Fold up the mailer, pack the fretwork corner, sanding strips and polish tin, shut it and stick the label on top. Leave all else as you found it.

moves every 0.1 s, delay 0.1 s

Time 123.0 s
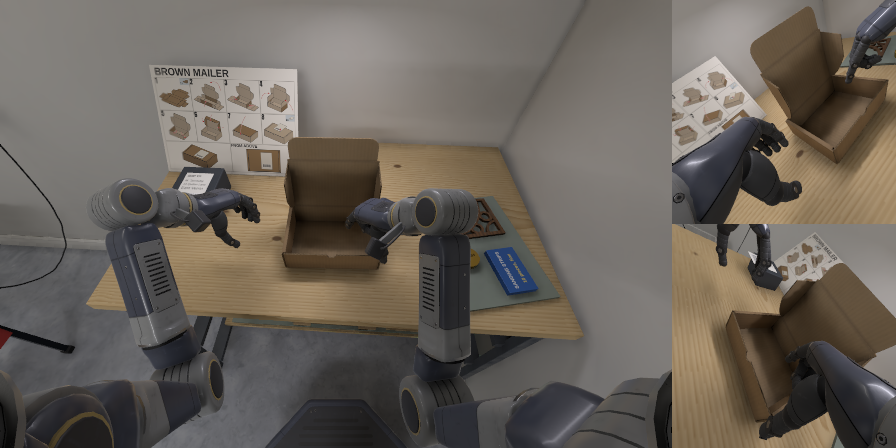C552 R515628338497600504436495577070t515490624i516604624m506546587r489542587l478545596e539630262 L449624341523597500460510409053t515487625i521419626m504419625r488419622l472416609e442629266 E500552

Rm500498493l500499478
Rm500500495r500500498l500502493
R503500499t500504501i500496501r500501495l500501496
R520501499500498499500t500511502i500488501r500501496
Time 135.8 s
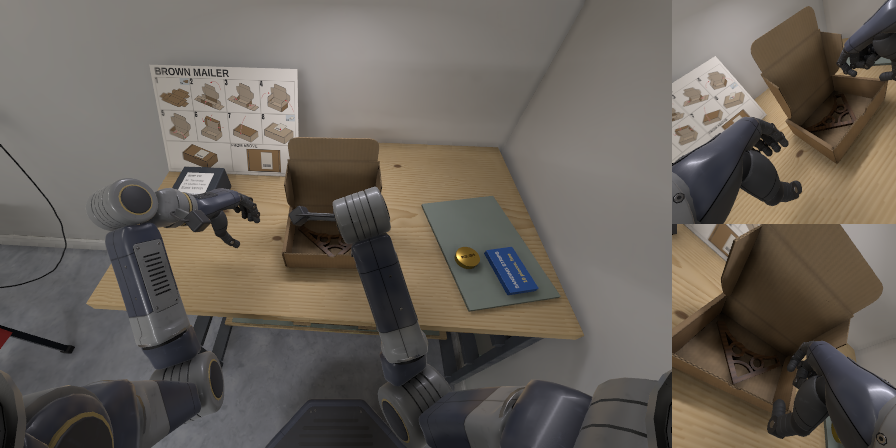C552 R513629340506600497512502599028t516517606i516577608m506544574r490540566l479539560e532628263 L449624341523597501460510409053t515487625i521419626m504419625r488419622l472416609e442629266 E500552

R552500495501521501500
R552499495501521500500
R551499494501520500500
R550499495501520500500
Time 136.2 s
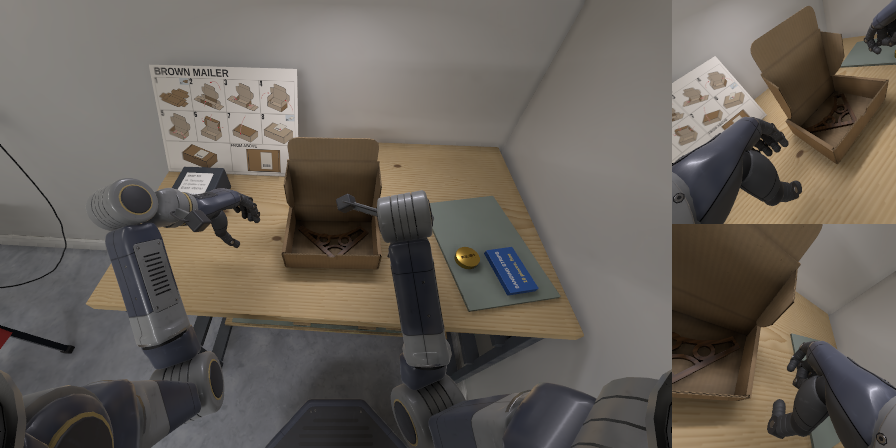C552 R536629339504600497542502591028t516517606i516577608m506544574r490540566l479539560e536629261 L449624341523597501460510409053t515487625i521419626m504419625r488419622l472416609e442629266 E500552

R550500495501520500500
R551501495501520500500
R551503495501521500500
R550504495501520500500
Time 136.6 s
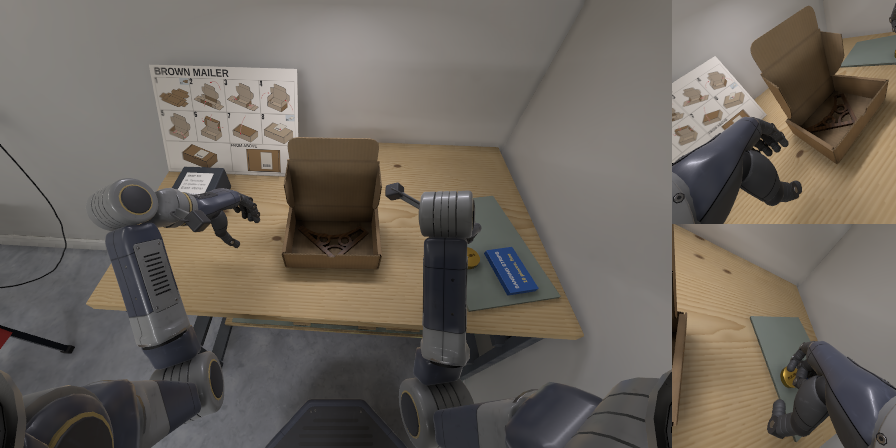C552 R558629338502600497567501574028t516517606i516577608m506544574r490540566l479539560e539630261 L449624341523597501460510409053t515487625i521419626m504419625r488419622l472416609e442629266 E500552

R549505495501520500500
R550506495501520499500
R550507495501520500500e500496510
R550507495502520500500e500495513
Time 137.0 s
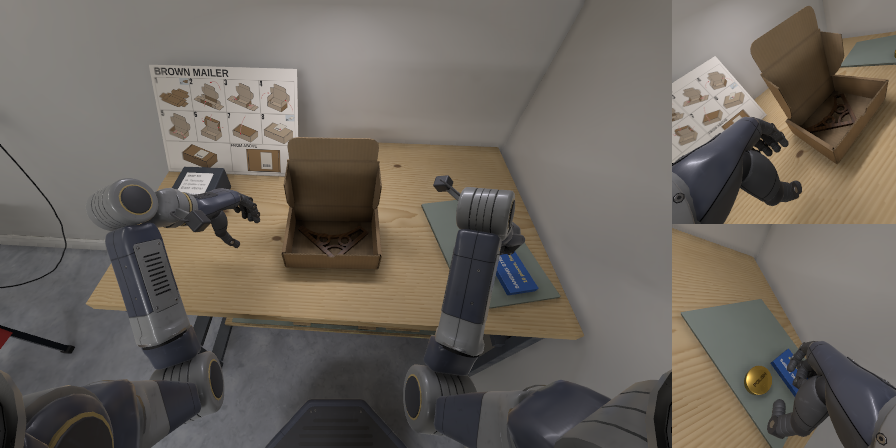C552 R580632336501600498587500550028t516517606i516577608m506544574r490540566l479539560e541629264 L449624341523597501460510409053t515487625i521419626m504419625r488419622l472416609e442629266 E500552

R549507495502520500500
R549507495501520500500
R538505496501515500500
R518502497501507499500
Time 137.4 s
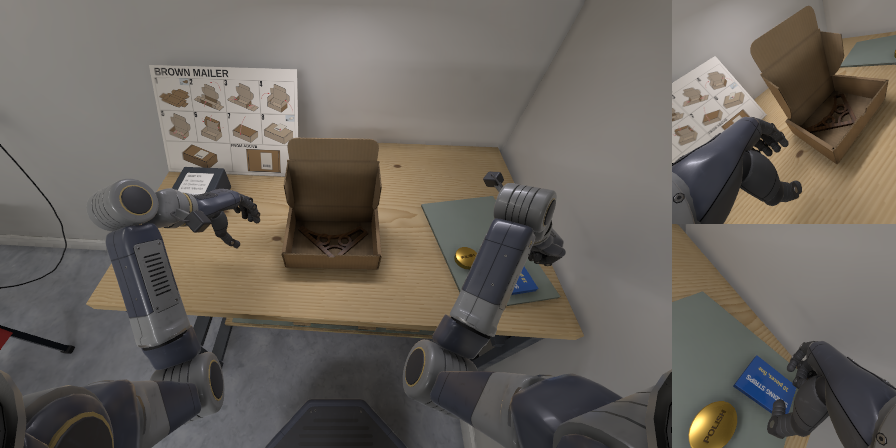C552 R601636335499600500598501522028t516517606i516577608m506544574r490540566l479539560e542627272 L449624341523597500460510409053t515487625i521419626m504419625r488419622l472416609e442629265 E500552

hold
hold
hold
R500500500500500500500
